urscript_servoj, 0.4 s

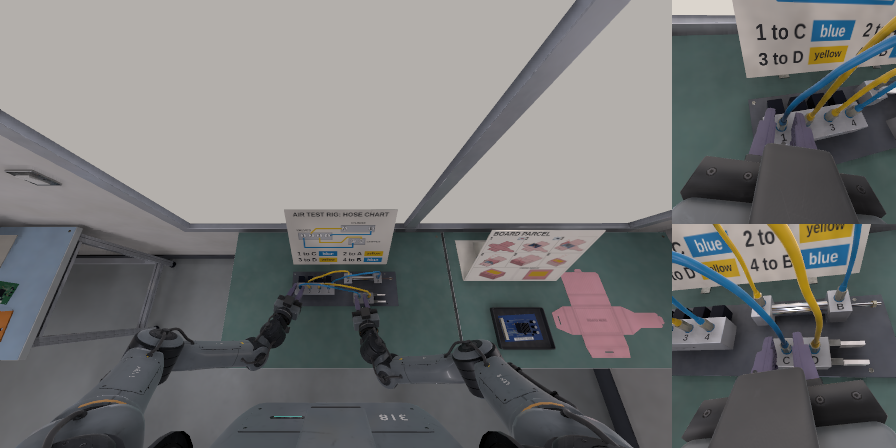R joints 12 19 -115 64 64 -37 61, 261 -100 76, 78 11 -62, 14 -99 0, 24. L joints 18 32 -114 72 54 -24 62, 301 155 86, 75 -27 -60, -34 -94 0, 24. Torso joints 719. Base. Head 0 69. Camera 216 0 1046, 36 0 -93, 0 -100 0
servoj([0.2145, 0.3322, -2.0098, 1.1232, 1.1256, -0.6429, 1.0719]) # right
rq_move(191) # right
servoj([0.3200, 0.5525, -1.9948, 1.2571, 0.9500, -0.4153, 1.0739]) # left
rq_move(191) # left
set_torso([0.719])
set_base([0.000, 0.000, 0.0000])
set_head([0.0003, 1.2004])

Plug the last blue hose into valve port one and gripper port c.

servoj([0.1709, 0.3653, -2.0370, 1.2144, 1.2477, -0.6438, 0.9661]) # right
servoj([0.2840, 0.6177, -2.0182, 1.3668, 1.0387, -0.4148, 0.9908]) # left
set_base([0.000, 0.000, 0.0001])
set_head([0.0016, 1.2002])
